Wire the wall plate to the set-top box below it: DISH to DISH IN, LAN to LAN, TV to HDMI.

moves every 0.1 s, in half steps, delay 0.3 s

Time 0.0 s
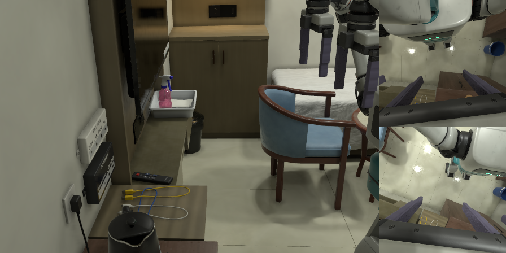C525 R597607573500600500519500402128e640574624 L605605506500600500519500402128e651567454

hold
B503500498
B511500491
B523500483
B535499474
R494502501 B544499467
B552498461
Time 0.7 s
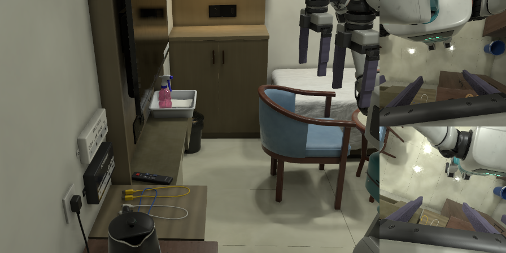C525 R596607574500600500517500401128e639574624 L602604507500600500517500402128e648567454

B558498457
L498500502 B563497453
B565497451
B565497451
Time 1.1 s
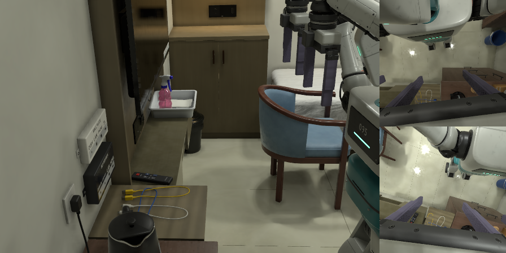C525 R580607580500600500507500400128e630574625 L580605512500600500507500400128e623567455

B563497452
B559497455
B553498460
B545499466
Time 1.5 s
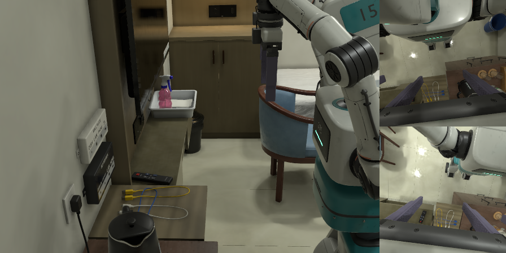C525 R563607589500600500494500400128e617574627 L554605522500600500494500400128e585567460

B536499472
B526499480
B515500489
L504500497
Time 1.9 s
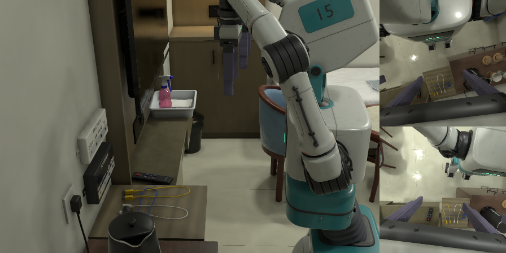C525 R548607600500600500481500402128e607574631 L530605535500600500481500402128e554567470

hold
hold
hold
hold
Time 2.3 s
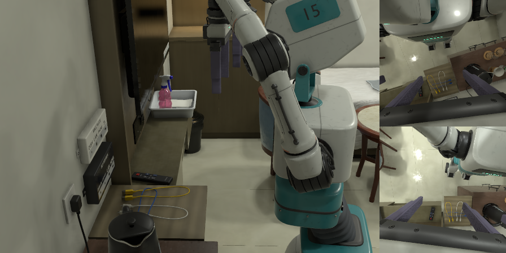C525 R543607604500600500477500403128e603574633 L524605539500600500478500403128e544567473

L498500500
R500500498
hold
hold
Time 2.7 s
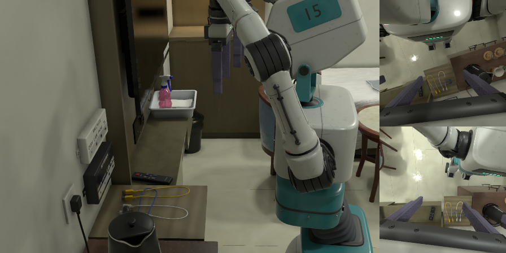C525 R544607603500600500477500403128e603574633 L524605539500600500478500403128e545567473

hold
hold
R498500500498502500500
R496502501494506503500
R494504503491510507500
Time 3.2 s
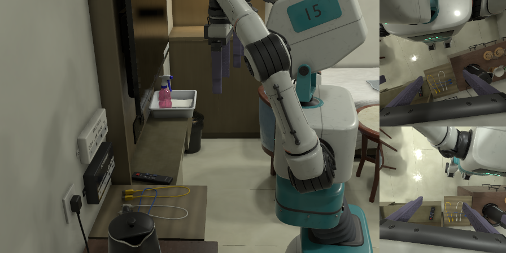C525 R543607603500600500477500403128e603574633 L524605539500600500478500403128e544567473

R492504503485514510500e522510513
R486502502479518511500e526512514
R482502503475522512500e527518520
R478502505470526514500e532524526
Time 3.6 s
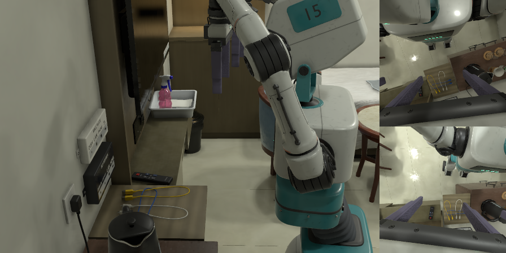C525 R542608604496600495472494404128e604575634 L524605539500600500478500403128e544567473

R475500506464530515500e536530529
R470494504460534516500e537536533
R466490505454538517500e539544535
R463486507446540516500e540550537
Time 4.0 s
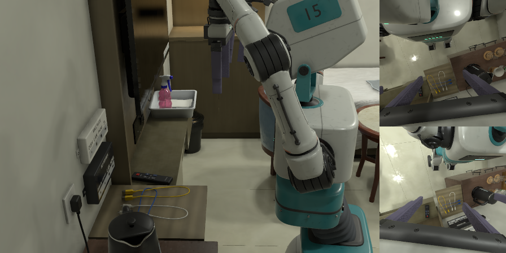C525 R538608604484596476457471414128e611579638 L524605539500600500478500403128e544567473

R457480512439540515500e538556539
R454474515433540511500e532562540
R450470519426540508500e528570540
R447466524422538505500e522578539
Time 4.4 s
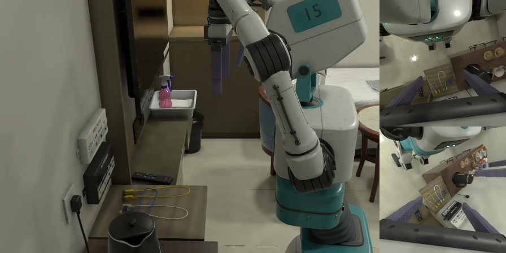C525 R530605605463578450442439447128e619588646 L524605539500600500478500403128e544567473

R446462530415536500500e512582539
R442462534408532495500e503586538
R437468537406528491500
R433478538403522485500
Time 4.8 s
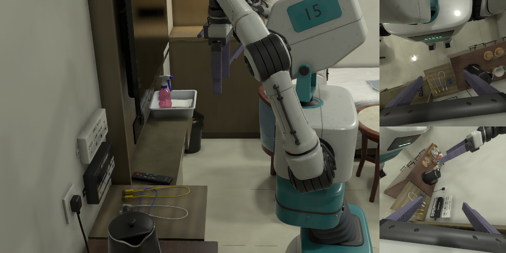C525 R519599610442540429437422507128e625603655 L524605539500600500478500403128e544567473

R426488533402516477500e466584529
R421502525401510472500e455582527
R415518514402506465500e446578520
R410532492406500461500e434572515 Le500498500
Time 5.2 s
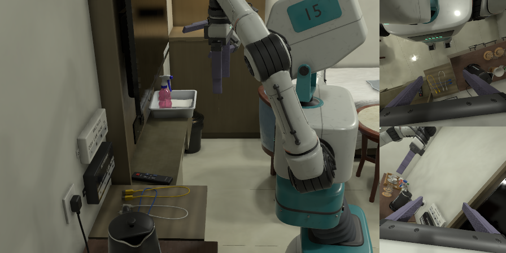C525 R507593617431499428438450560128e623622663 L524605539500600500478500403128e544567473

R405552471411494454500e425562513
R408562446416490447500
R411570430415486439500
R421568426409486430500
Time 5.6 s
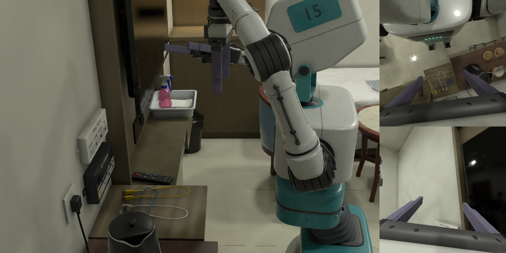C525 R486597618423469445437530572128e612640667 L524605539500600500478500403128e544567473

R436562432406486422500
R454558444410490420500
R469562452418494421500
R482572456428498421500e463472495
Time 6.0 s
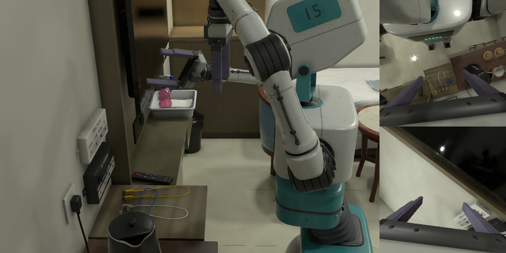C525 R468612602414476455463590524128e592648667 L524605539500600500478500403128e545567473

R495584462438504422500e469462494
R510590468449510422500e471464494
R526596472459514423500e473472494
R541596476467516426500e479470493 Le500498498
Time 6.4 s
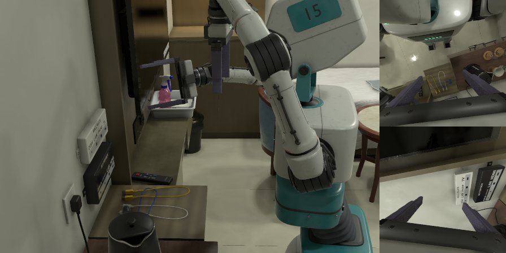C525 R462626592409506458521591466128e581644665 L524605539500600500478500403128e545567473

R552590481474516431500e483470492
R559582486481518434500e483472492
R565572489485518439500e485472492
R568562492490516447500e491470493
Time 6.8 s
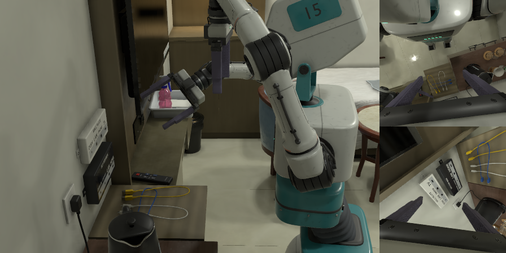C525 R469647586419544461558553439128e576637664 L524605539500600500478500403128e544567473

R566552495495514452500e489478493
R562540497498514458500e489480493
R555532500499512464500e493480495
R547526501500510472500e495482495
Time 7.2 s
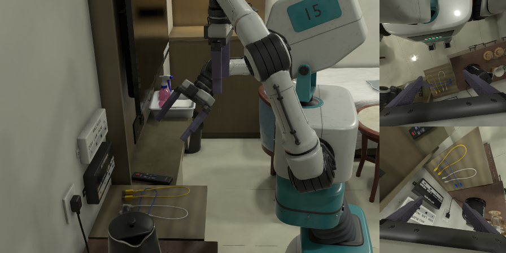C525 R483662584439571465565519426128e573631663 L524605539500600500478500403128e544567473

R537518503501508478500
R527510502502504484500
R514506500501502492500
hold
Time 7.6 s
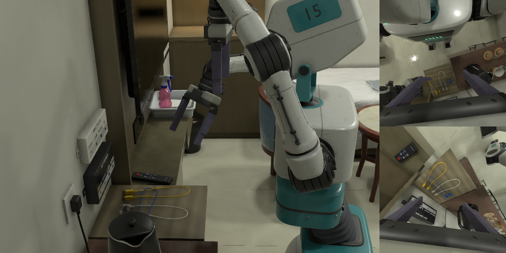C525 R495668584455584469561503421128e572627662 L524605539500600500478500403128e544567473

hold
R500500502
hold
R500500498500500500460
R488510488500490500460
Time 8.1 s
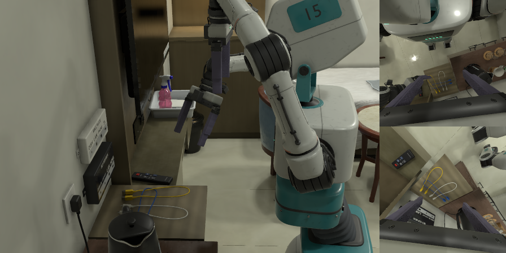C525 R497669584460587470559500420128e571627661 L524605539500600500478500403128e544567473

R476524475500478500460
R460542459498466500460
R446556443498458500460
R438564436498456500460
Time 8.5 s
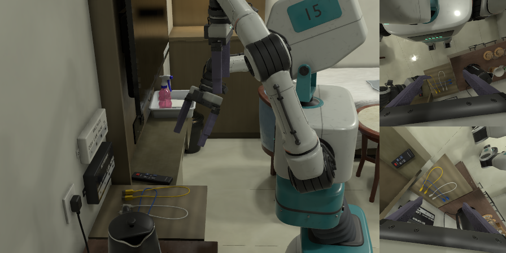C525 R497670584460587470560500420128e570627661 L524605539500600500478500403128e544567473

R436568432498458502465e420532447
R434572433498460502500e421534438
R434572435498460502500e423540430
R436574436498460502500
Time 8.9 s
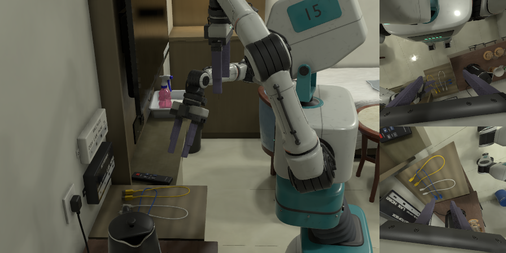C525 R486681572472586458582499443040e557633654 L524605539500600500478500403128e545567473

R439576438498460502500
R443574441498462502500
R451572450498464502500
R465560467498476502500
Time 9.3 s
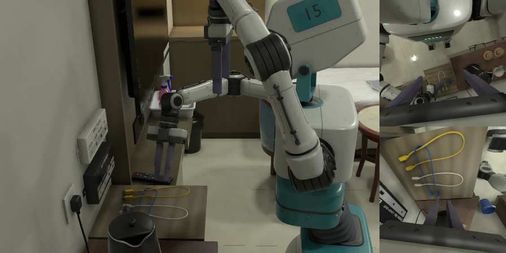C525 R472697558486586450596499471024e540642638 L524605539500600500478500403128e545567473

R481544482498490502500
R491522495
R498506498
hold
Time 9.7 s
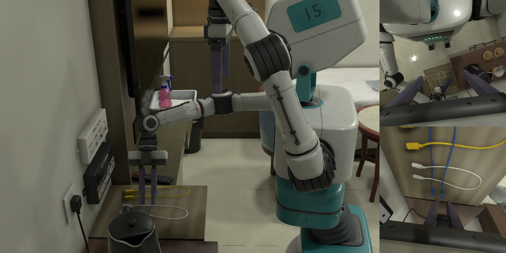C525 R462712547499585447600498496024e529651618 L524605539500600500478500403128e545567473

hold
R499514494502502502500
R500530486502506502500
R499542482500506500500e503514493
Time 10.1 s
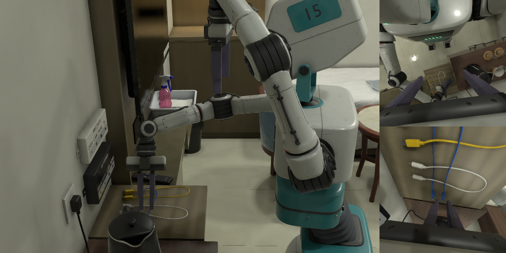C525 R461715546499584447600499497024e529653616 L524605539500600500478500403128e544567473

R500544488500504500500
R499536492
R499526496
R500518500500502502500
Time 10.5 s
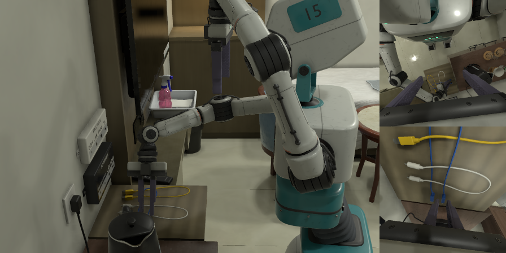C525 R461721543497585447600500494024e529655615 L524605539500600500478500403128e544567473

R500516500500502502476
R500510500500500500500
hold
hold
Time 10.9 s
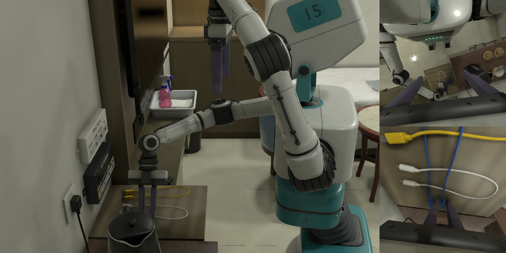C525 R461727542496585447600500493024e529658613 L524605539500600500478500403128e544567473

hold
hold
hold
hold
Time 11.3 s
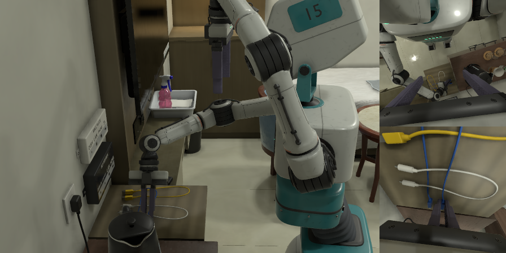C525 R461727542496585447600500493011e529658613 L524605539500600500478500403128e544567473

R503492504
R509472507
R529452516500496500500
R550448527500488500500
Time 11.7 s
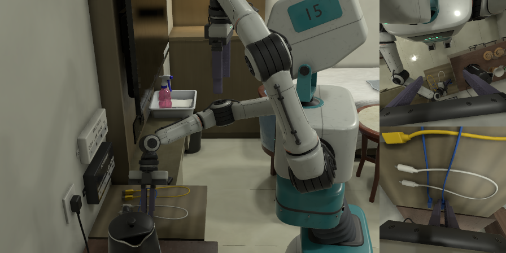C525 R462727542496585447600500493011e529658613 L524605539500600500478500403128e544567473

R564456535500476498500e522476555
R572470540500464498500e521484546
R577482542500460498500e522492541
R579494543500460498500e524498539
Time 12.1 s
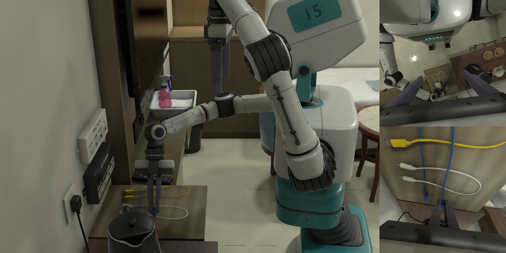C525 R469718547498585448600501499011e532655623 L524605539500600500478500403128e544567473

R579504543500460498500
R577514544500460498500
R570526541500462498500
R561536534500468498500
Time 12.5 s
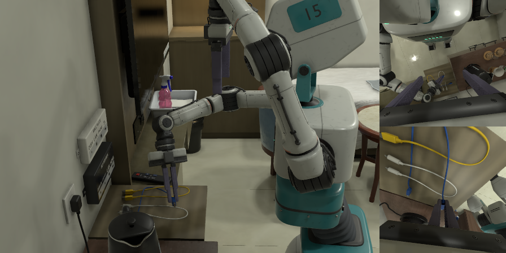C525 R483715555511585449597501524011e537652633 L524605539500600500478500403128e544567473

R544542524502480498500
R526538514502492500500
R513530508
R505522503
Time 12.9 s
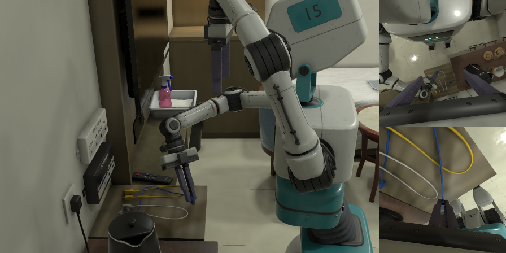C525 R500721564527585454586500551011e542655639 L524605539500600500478500403128e544567473

R500512500
hold
R500500500
Re498490502
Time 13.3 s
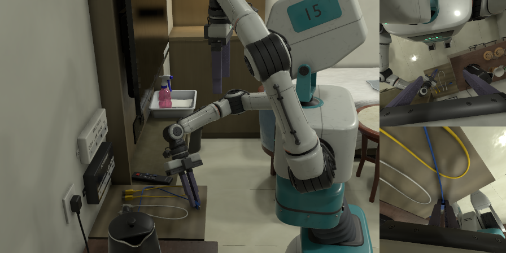C525 R502727566527585455585500552011e544658640 L524605539500600500478500403128e544567473

hold
hold
R500500500500500500515
hold
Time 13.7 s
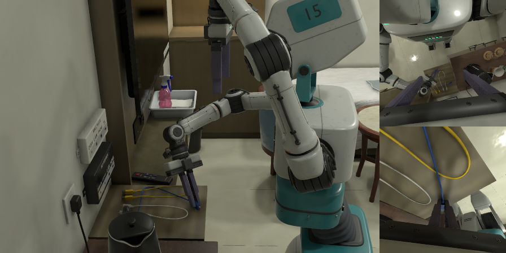C525 R502727566527585455585500552011e544658640 L524605539500600500478500403128e544567473

hold
hold
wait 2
R498496500
R495482509
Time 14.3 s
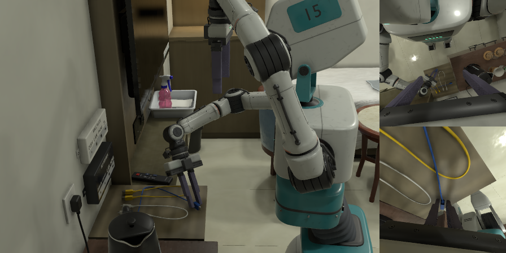C525 R502727566527585455585500552026e544657640 L524605539500600500478500403128e544567473

R486466516500502500500
R462454517498512500500
R439452513498526500500
R434462501500546498500
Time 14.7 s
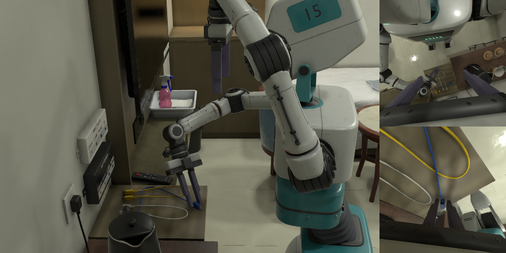C525 R502726566527585455585500552026e544657640 L524605539500600500478500403128e544567473

R439476495500562498500
R442486492498570500500e522490525
R442488492498570502500e519486524
R440486490498570502500e512484516
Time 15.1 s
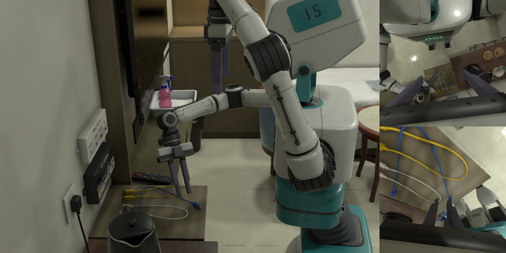C525 R491716569518585450594500534026e543653641 L524605539500600500478500403128e544567473

R438486489498570500500
R438490489498570500500
R438490487498570502500
R438492487498570502500
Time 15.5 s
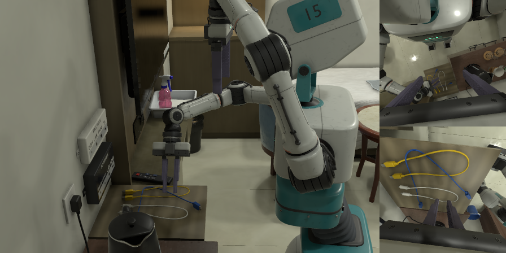C525 R478713567490584447598501482026e547651645 L524605539500600500478500403128e544567473

R438494487498570502500
R442496488498572500500e462482457
R444496488498572502500e461486451
R448500491498572502500e457496439
